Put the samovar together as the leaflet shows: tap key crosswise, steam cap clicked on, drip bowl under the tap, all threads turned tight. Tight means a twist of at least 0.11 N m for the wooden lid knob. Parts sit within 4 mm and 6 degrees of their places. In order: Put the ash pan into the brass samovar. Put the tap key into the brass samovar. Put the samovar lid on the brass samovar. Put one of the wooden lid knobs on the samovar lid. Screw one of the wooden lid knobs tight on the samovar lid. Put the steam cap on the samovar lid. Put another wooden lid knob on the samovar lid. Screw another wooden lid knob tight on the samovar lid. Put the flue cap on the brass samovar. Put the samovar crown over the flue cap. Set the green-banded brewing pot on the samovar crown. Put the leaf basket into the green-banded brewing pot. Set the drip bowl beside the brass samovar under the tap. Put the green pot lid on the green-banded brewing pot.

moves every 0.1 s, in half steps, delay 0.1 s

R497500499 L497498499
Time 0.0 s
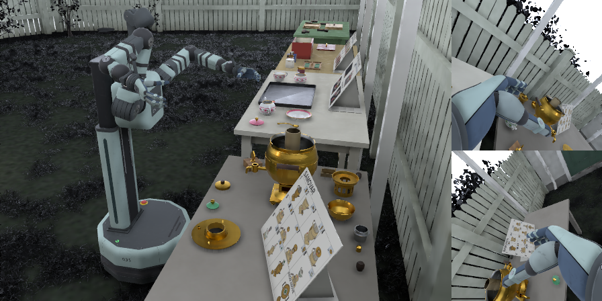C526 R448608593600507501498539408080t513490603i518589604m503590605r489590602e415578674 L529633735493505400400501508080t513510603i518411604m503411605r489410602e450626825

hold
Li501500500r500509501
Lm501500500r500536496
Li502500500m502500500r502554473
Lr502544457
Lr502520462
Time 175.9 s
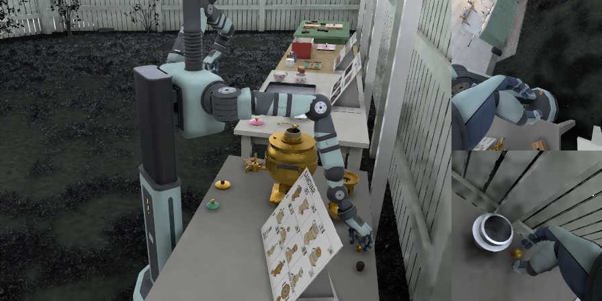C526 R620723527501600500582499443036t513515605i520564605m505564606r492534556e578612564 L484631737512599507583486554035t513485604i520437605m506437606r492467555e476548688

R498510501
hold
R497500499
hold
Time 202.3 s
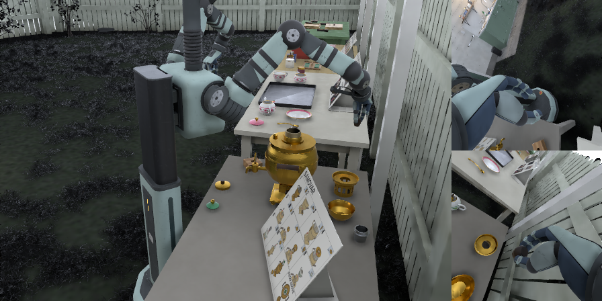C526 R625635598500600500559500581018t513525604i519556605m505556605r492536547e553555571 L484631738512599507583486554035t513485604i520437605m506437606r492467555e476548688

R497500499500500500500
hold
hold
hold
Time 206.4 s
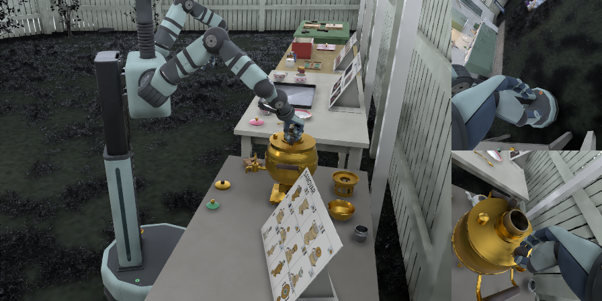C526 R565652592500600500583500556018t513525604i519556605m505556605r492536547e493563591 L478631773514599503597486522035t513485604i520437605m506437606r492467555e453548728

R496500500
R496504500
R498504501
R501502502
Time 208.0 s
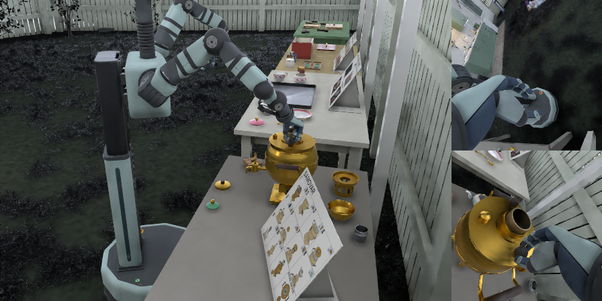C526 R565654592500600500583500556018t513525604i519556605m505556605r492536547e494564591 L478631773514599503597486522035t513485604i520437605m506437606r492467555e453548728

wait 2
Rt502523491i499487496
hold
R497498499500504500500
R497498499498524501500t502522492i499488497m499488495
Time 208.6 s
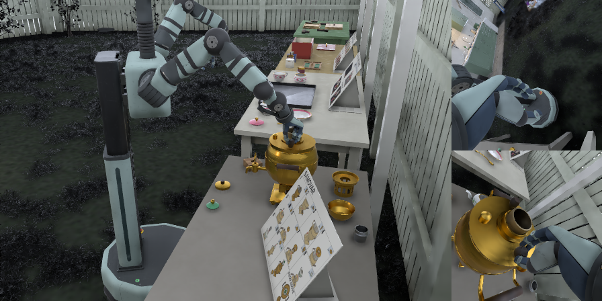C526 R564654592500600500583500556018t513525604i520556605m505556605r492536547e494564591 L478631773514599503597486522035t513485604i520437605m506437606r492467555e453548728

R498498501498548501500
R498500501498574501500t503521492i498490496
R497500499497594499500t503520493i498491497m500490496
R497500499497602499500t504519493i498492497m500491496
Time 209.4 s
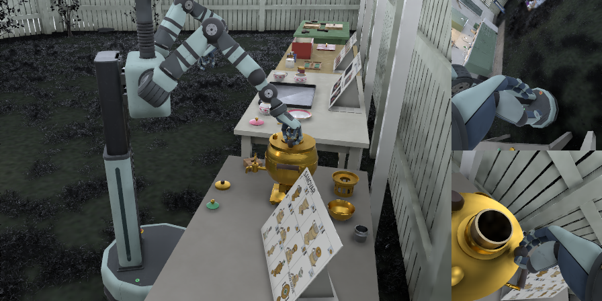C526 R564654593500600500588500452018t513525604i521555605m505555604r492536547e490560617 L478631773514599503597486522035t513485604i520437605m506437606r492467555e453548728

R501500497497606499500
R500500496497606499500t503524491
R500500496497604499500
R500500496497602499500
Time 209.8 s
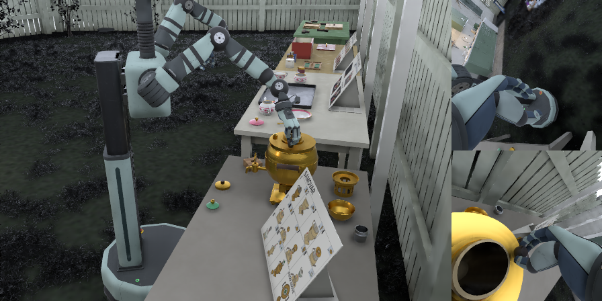C526 R565655593500600500528500404018t513525604i521555605m505555604r492536547e495570625 L478631773514599503597486522035t513485604i520437605m506437606r492467555e453548728

R500500496497604499500
R500502496499604498500e549622481
R500502496499600498500e544612456
R498502497498582501500t504522492m500489496
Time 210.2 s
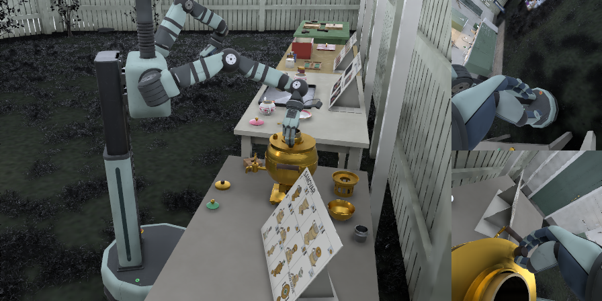C526 R565655593501600500444501417018t513525604i521555605m505555604r492536547e507597622 L478631773514599503597486522035t513485604i520437605m506437606r492467555e453548728

R497502495499560503500e527574434
R497502495498534501500
hold
R495500496
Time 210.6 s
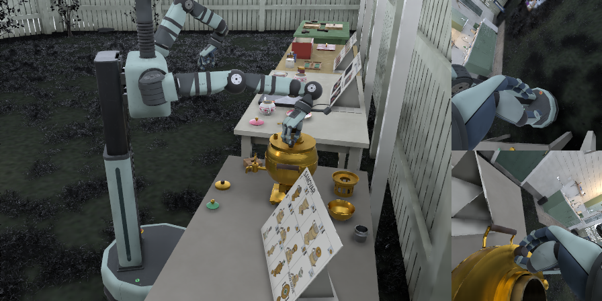C526 R565655593500600499417500444018t513525604i521556605m505555605r492536547e510606613 L478631773514599503597486522035t513485604i520437605m506437606r492467555e453548729

Rt503523491
hold
Rt502518494i498490497m500491497
Rt501506498i499497499m500497499
Rt500499500i500501500m500501500
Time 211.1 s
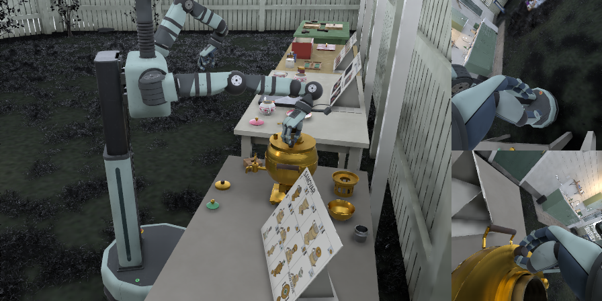C526 R565655593500600499417500444018t513525604i520556605m504556605r492536547e510606613 L477631773514599503597486522035t513485604i520437605m506437606r492467555e453548729

hold
Rt500499500i500501500
Rm500501500
Rt501497500i500503500m500503500
Rt501493500i500505500m500506500r500499502
Rt500493500r500499504
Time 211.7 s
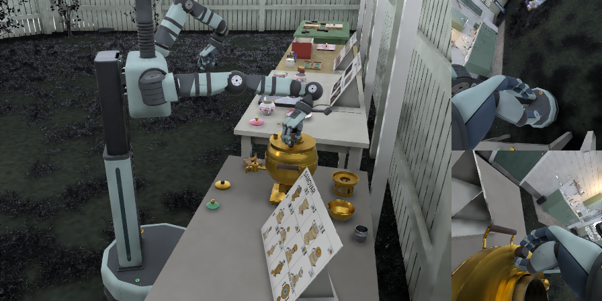C526 R565655592500600499417500444025t513521604i521559605m504559605r492536548e510606613 L478631773514599503597486522035t513485604i520437605m506437606r492467555e453548729

Rt499496500i499502500m501502500r500499505
R494500499502496499500r500499505
R494500499503478498500r500499504
R493498500507456496500
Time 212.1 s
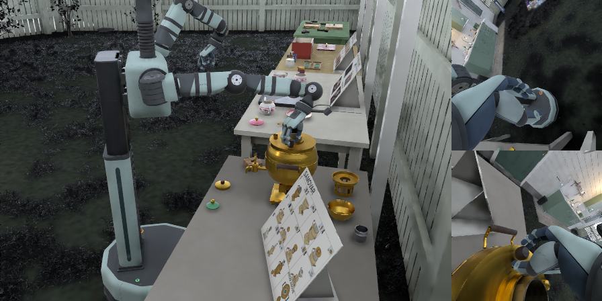C526 R565655592500600500419500441034t513516604i520562605m505563605r492534553e510606613 L478631773514599503597486522035t513485604i520437605m506437606r492467555e453548728

R493496500508430495500
R493496497510412494500
R494498494510404494500
R496500493511402495500
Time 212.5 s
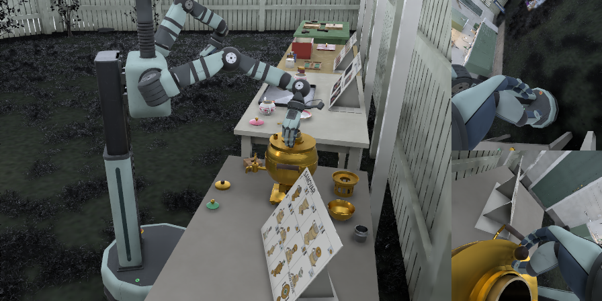C526 R565655593502600507462507408034t512516604i520562605m505562605r492533555e504586622 L478631773514599503597486522035t513485604i520437605m506437606r492467555e453548728

R497500495512402500500
R500500496513404502500
R502500499514404503500
R502500499513404506500
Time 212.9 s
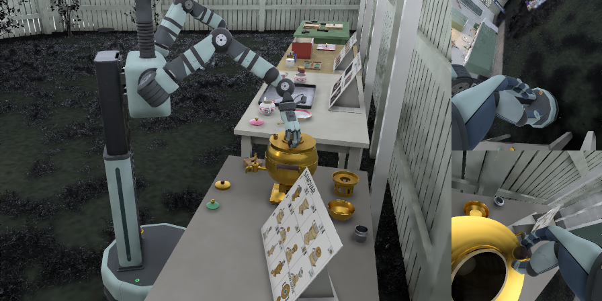C526 R565655592494599514533515407034t512516604i520562605m505562605r492533555e496569619 L478631773514599503597486522035t513485604i520437605m506437606r492467555e453548728

R502500499511404507500
R502500499510404508500
R502498499508404509500
R500498500507404512500
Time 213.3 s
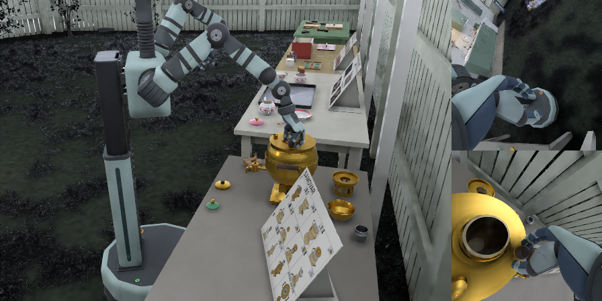C526 R565655592479597511585524453034t512516604i520562605m505562605r492533555e494563611 L478631773514599503597486522035t513485604i520437605m506437606r492467555e453548729

R501498502506402513500
R499500503503406512500
R498500501501420509500
R497500502500440507500
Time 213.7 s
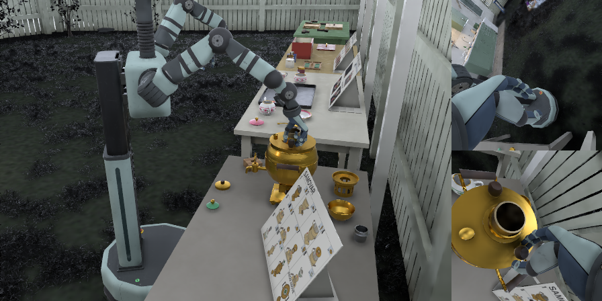C526 R565655592468595493593532519034t512516604i520562605m505562605r492533555e496566602 L478631773514599503597486522035t513485604i520437605m506437606r492467555e453548729

R497498502499468503500
R497498499500490500500
hold
hold
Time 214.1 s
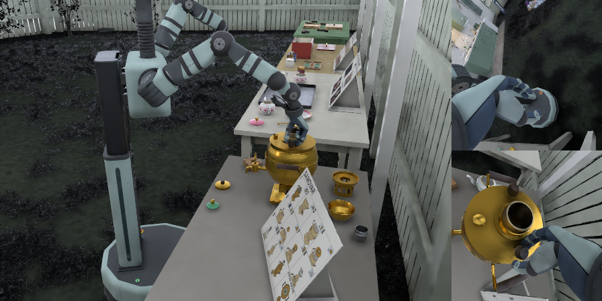C526 R565655592469594486586534538034t512516604i520562605m505562605r492533555e498568599 L478631773514599503597486522035t513485604i520437605m506437606r492467555e453548729

Rt500501500i500499500m500499500
Rt500504500i500496500m500495500
Rt500508500i500492500
Ri500496500m500495500
Rt500503500i500501500m500495500
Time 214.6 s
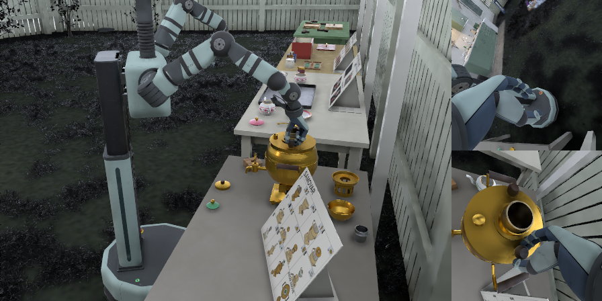C526 R565655592469594486586534537025t512521604i520558605m505558605r492533555e498568599 L478631773514599503597486522035t513485604i520437605m506437606r492467555e453548729

Rt501500500i500499500m500499500
Rt501512497i499492498m500494498r500500499
Rt502523492i499487496m499489495r500500498
Rt502520493i499489497m499491496r500500497
Rt502522492i498489497m499490496
R498496501500504500500i498489497r500500498
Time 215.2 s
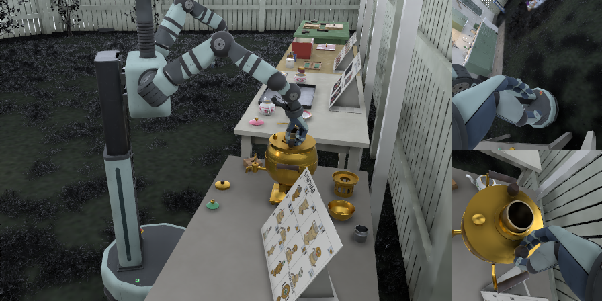C526 R565655592469594486586534537020t513523604i520557605m505556604r492534553e498568599 L478631773514599503597486522035t513485604i520437605m506437606r492467555e453548729

R498496501500524500500i498488497r500500498
R499498498500548500500r500500498
R498498497497574499500
R498498497497594499500r500500498
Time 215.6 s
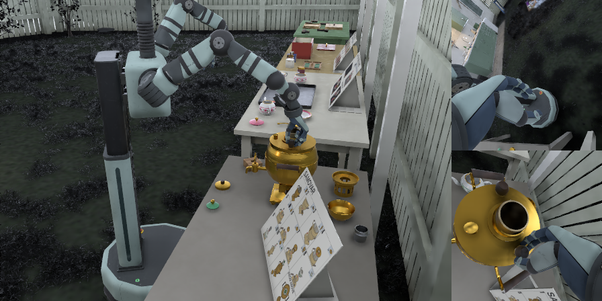C526 R565655592466594495593534515020t512524604i520557605m504556604r492534550e497567600 L478631773514599503597486522035t513485604i520437605m506437606r492467555e453548729

R497498495497604499500
R497498495497606499500
R495498496497604499500t503523491i498487496m501490496r500501499
R495498496497604499500
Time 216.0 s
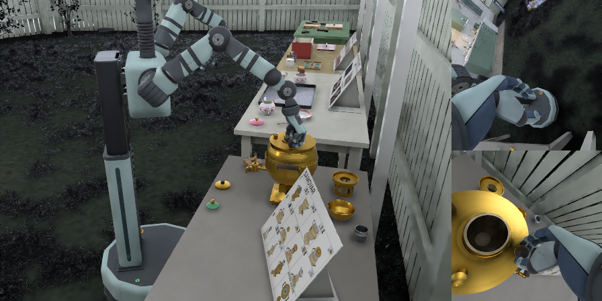C526 R565655592472594519577534446020t512524604i520557605m504556604r492534549e496565605 L478631773514599503597486522035t513485604i520437605m506437606r492467555e453548729

R495498496499604498500
R493498497499604498500r500501499
R493498497498604501500
R493498500498604501500
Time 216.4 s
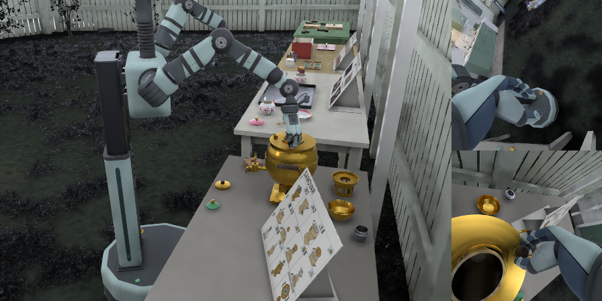C526 R565655592494594533517534407020t512524604i520557605m505556605r492535548e497567607 L478631773514599503597486522035t513485604i520437605m506437606r492467555e453548729

R493500500497604499500
R493498500499604498500
R494498501499604498500t504524490i498486495m500489495r499501499
R495498503499604498500
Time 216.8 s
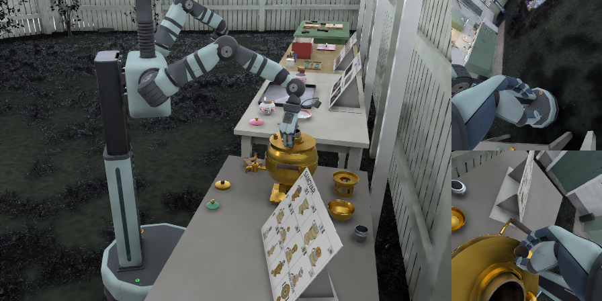C526 R565655592520594528447534423020t512524604i520557605m505556605r492535547e501573607 L478631773514599503597486522035t513485604i520437605m506437606r492467555e453548729

R495500503500604500500t504526490i497485495m500488495
R495500503498604501500
R496498505497604499500e518548491
R497498507499600498500t504527489i498484495m499487495
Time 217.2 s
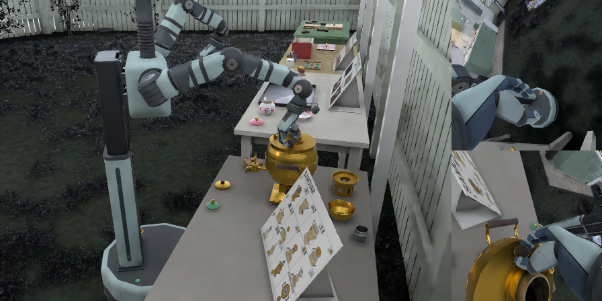C526 R565656593533594506407534483020t512524604i520557605m505556604r491536546e506583605 L478631773514599503597486522035t513485604i520437605m506437606r492467555e453548728

R498498504499584498500
R497500502500562500500
R497500502500534500500
hold
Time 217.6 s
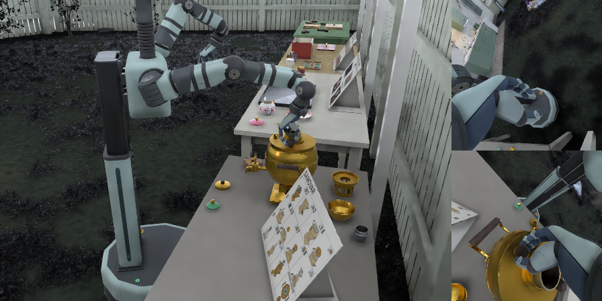C526 R565656593532594487413534535019t512524604i521557605m504555604r491536546e508590602 L478631773514599503597486522035t513485604i520437605m506437606r492467555e453548728

hold
Rt503521492i497487496m500491497
Rt501507498i499496499m500497499
R497498499t500499500i500501500m500501500
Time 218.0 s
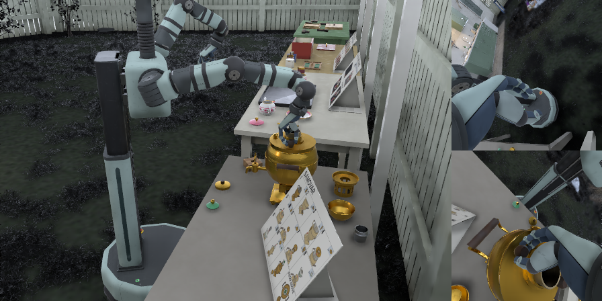C526 R565656593531594487413534537019t513524604i521557605m504555604r491536546e508590602 L478631773514599503597486522035t513485604i520437605m506437606r492467555e453548728

hold
Ri500501500m500501500
Rt500499500
Rt500498500i500502500m500503500
Rt500494500i500504500m500506500r500499503
Rt500495500i499504499m501506500r501498505
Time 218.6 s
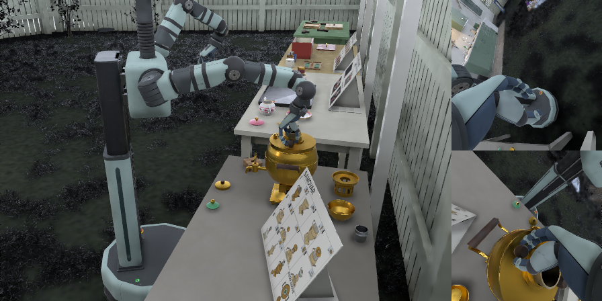C526 R565656593532594487413534536025t513521604i521560605m504558605r491536546e508590602 L478631773514599503597486522035t513485604i520437605m506437606r492467555e453548728

Ri499502500m501503501r501498506
R494500499500498500500i499500500m501500500r500499505
R493500497500478500500m500499500r500500504
R495498496500452500500m500499500
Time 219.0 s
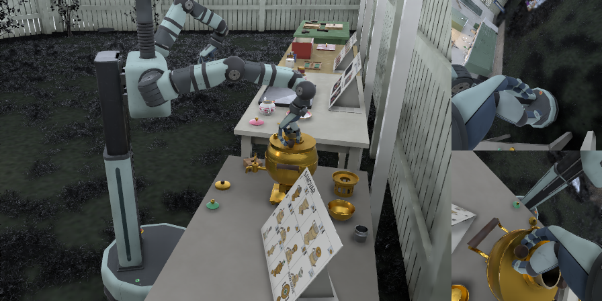C526 R565656593532594487413534536034t512517604i520563605m505563605r492534553e508590602 L478631773514599503597486522035t513485604i520437605m506437606r492467555e453548728

R495498496500424500500
R496498493502406499500
R496498493503398501500
R499498494503396501500
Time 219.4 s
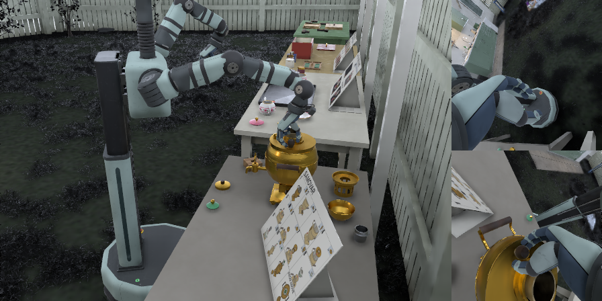C526 R565656592534594504407534488033t512516604i520563605m505562605r492534555e506584604 L478631773514599503597486522035t513485604i520437605m506437606r492467555e453548728

R499500494502396499500
R501500494502398499500
R502498496501398502500
R502498496501396502500
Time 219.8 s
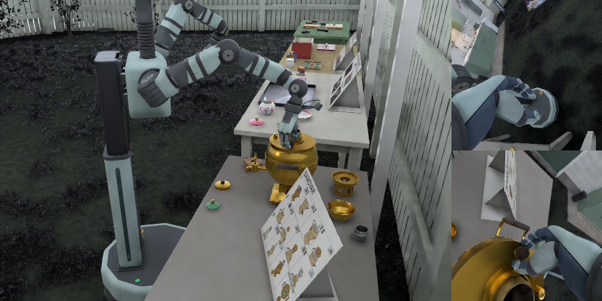C526 R565656592518594529450534421033t512516604i520563605m505562605r492534555e501574607 L478631773514599503597486522035t513485604i520437605m506437606r492467555e453548728

R501498497502396499500
R502498499502398499500
R502498499503398501500e487482506
R503498501503396501500
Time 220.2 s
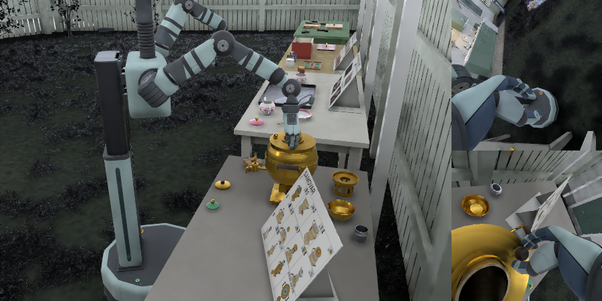C526 R565656592496594533511534407033t512516604i520563605m505562605r492534555e498569607 L478631773514599503597486522035t513485604i520437605m506437606r492467555e453548728

R504498502503396501500
R502500503503396501500
R499500503503396501500
R499498503503396501500
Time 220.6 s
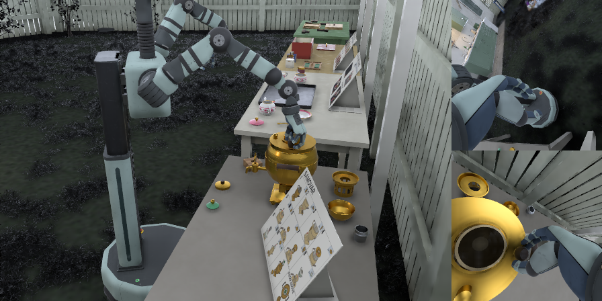C526 R566656593473594521574534442033t512516604i520563605m505562605r492534555e496566607 L478631773514599503597486522035t513485604i520437605m506437606r492467555e453549728

R499498503503396501500
R498500504503400501500
R498498504502416499500
R497498502502436499500
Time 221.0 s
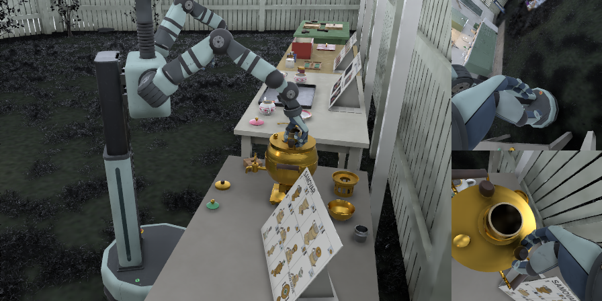C526 R566656593466594496593535510033t512516604i520563605m505562605r492534555e497567602 L478631773514599503597486522035t513485604i520437605m506437606r492467555e453549728

R497498502502464499500
hold
hold
R496498498i500498500m500499500
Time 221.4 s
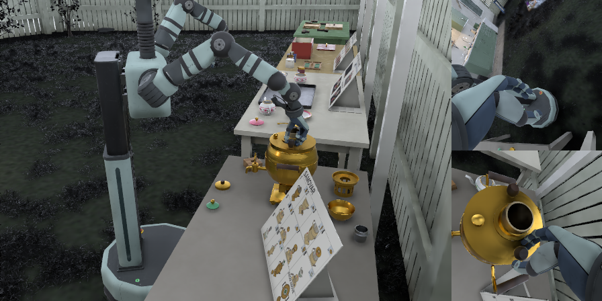C526 R566655593469594486586534537033t512516604i520563605m505562605r492534555e498569600 L478631773514599503597486522035t513485604i520437605m506437606r492467555e453549728

R494498499t500504500i500495500m500495500
Rt500508500
R497498499500504500500t500509500i500495500m500495500
R498498497500524500500t500503500i500495500m501500500
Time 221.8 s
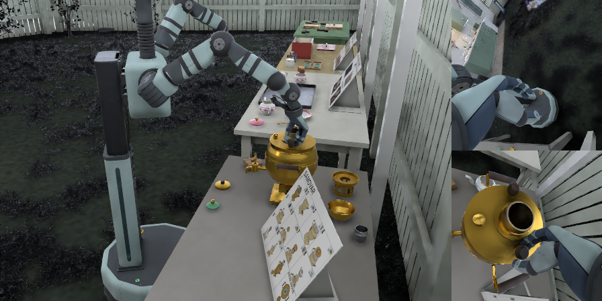C526 R565655593469594486586534537026t512520604i520559605m505559605r492534555e498568600 L478631773514599503597486522035t513485604i520437605m506437606r492467555e453549728

R498498497500548500500t501504499i499497499m500497499
R498498497498576501500t502517494i498491497m500491496r500500499
R497498495497594499500t504529488i498485495m499485494r500500498
R497498495497602499500t505531486i498483494m499485493
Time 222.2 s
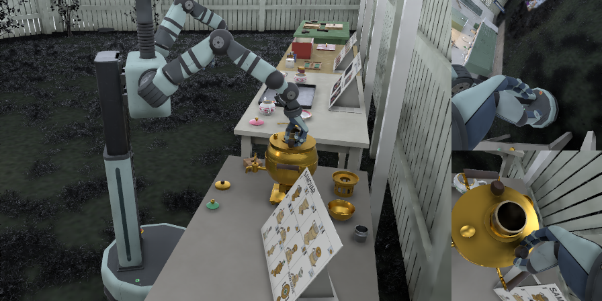C526 R565655592465594501594535497021t512523604i520557605m505557604r492534554e496566603 L478631773514599503597486522035t513485604i520437605m506437606r492467555e453549728

R497498495497604499500t505531486i497482494m499484493r500500498
R495498496497604499500r500500498
R495498496497604499500m500484494r500500498
R495498496497606499500r500500498
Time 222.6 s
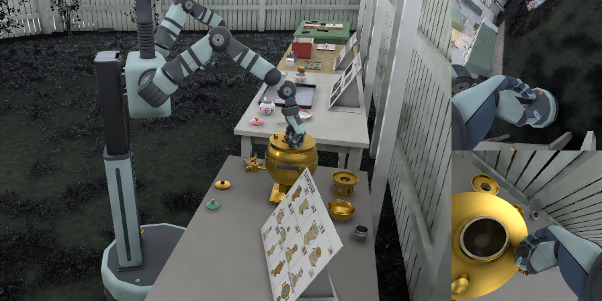C526 R565656592476594525565534432019t513524604i520557605m504555604r492534552e496566607 L478631773514599503597486522035t513485604i520437605m506437606r492467555e453549728

R493498497497604499500
R493498497497604499500r500500498
R493498497499604498500
R493498497499604498500
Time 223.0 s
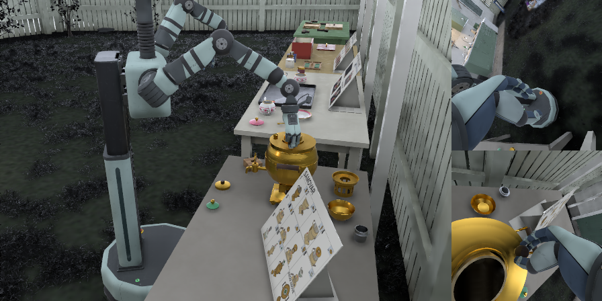C526 R565656592501594534498534406019t513524604i520557605m504555605r492534550e499570607 L478631773514599503597486522035t513485604i520437605m506437606r492467555e453548728

R493498500498604501500t503530486r500501498
R493498500498606501500
R494498501499604498500
R495498503499604498500
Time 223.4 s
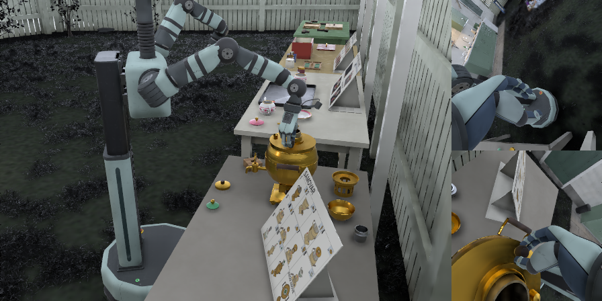C526 R565656592522594526439534429019t512524604i519557605m504555605r492535548e503576606 L478631773514599503597486522035t513485604i520437605m506437606r492467555e453548728

R495498503497604499500e520544490
R495498503497604499500
R496498505499600498500
R498500504500584500500
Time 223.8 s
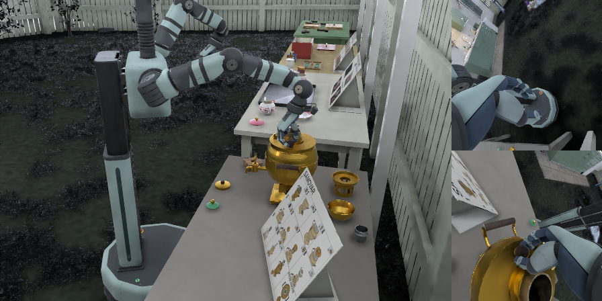C526 R565655592534594502406534493019t512524604i520557605m504555605r492535547e506584604 L478631773514599503597486522035t513485604i520437605m506437606r492467555e453548728

R498498501500562500500
R497498502500534500500
R496498500
hold
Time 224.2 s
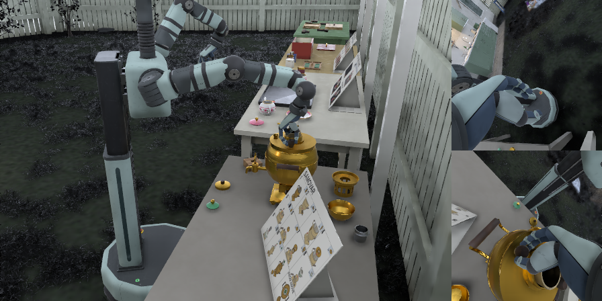C526 R565656593531594487414534537019t512524604i520557605m504555605r492535547e508590602 L478631773514599503597486522035t513485604i520437605m506437606r492467555e453548728

hold
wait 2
R494498499
hold
hold
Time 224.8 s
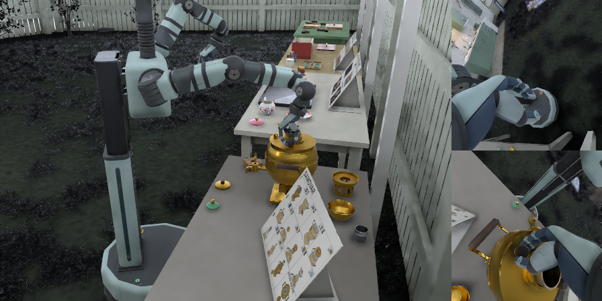C526 R565656593531594487414534537019t512524604i519557605m504555605r492535547e508590601 L478631773514599503597486522035t513485604i520437605m506437606r492467555e453548728

hold
Rt501516495i499491498m500492497
Rt500499500i500499500m500499500
Ri500501500m500501500
hold
Rt500501500i500501500m500501500
Rt500500499m500501500
Rt500496500i500505500m500505500
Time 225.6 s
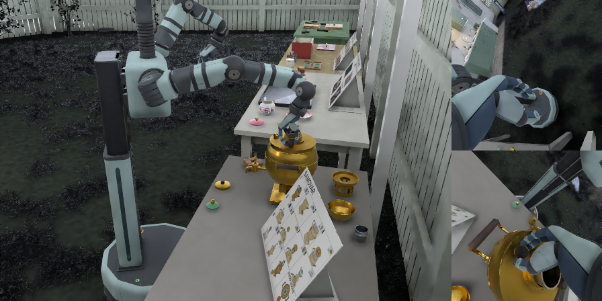C526 R565656592531594487414534537024t512521604i520559605m504558605r492535547e508590601 L478631773514599503597486522035t513485604i520437605m506437606r492467555e453548728

Rt500494500i500505500m501506500r500499504
Rm501504500r500498505
Rt500498501i500500499m501501500r500498505
R496498498500488500500i500498500r500500504
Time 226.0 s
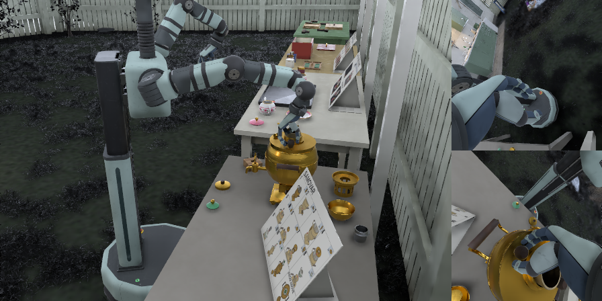C526 R564656592531594487414534537034t512516604i520564605m505563605r492534551e508589601 L478631773514599503597486522035t513485604i520437605m506437606r492467555e453548728

R495498496500466500500r500500503
R495498496500438500500
R495498496502414499500
R494500494502400499500
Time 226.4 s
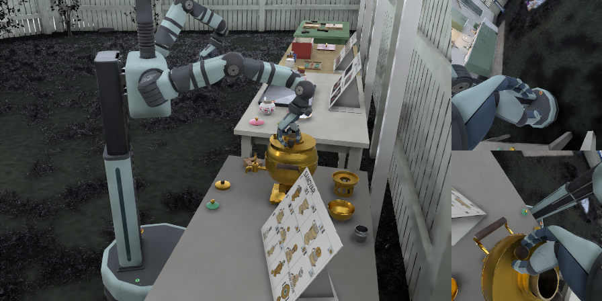C526 R565656592534594497406534506033t512516605i520562606m505562605r492533555e507587603 L478631773514599503597486522035t513485604i520437605m506437606r492467555e453548728

R496498493502398499500
R499498494501398502500
R500498493501398502500
R501500494502396499500
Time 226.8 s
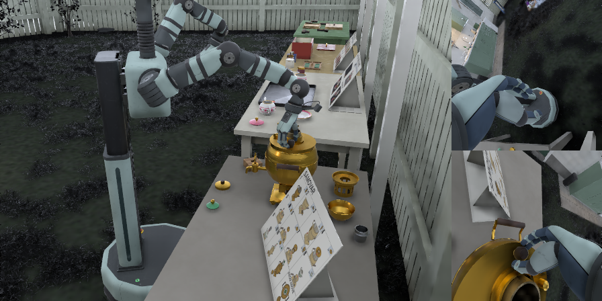C526 R564656592526594522428534439033t512516605i520562606m505562605r492533555e504578605 L477631773514599503597486522035t513485604i520437605m506437606r492467555e453548728

R502498496502396499500
R501498497503398501500
R502498499503398501500
R502500499503398501500
